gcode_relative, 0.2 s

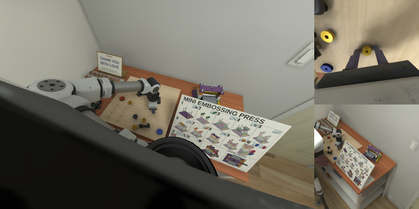R 579 191 26, 0 0 -100, 93 37 -1, 44. Base. Head 22 56. Camera 236 27 642, 52 21 -83, 37 -93 0

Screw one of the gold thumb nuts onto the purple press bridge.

G91 G1 X0.0 Y-0.1 Z-0.5 A0.0 B0.0 C0.0 S12.3
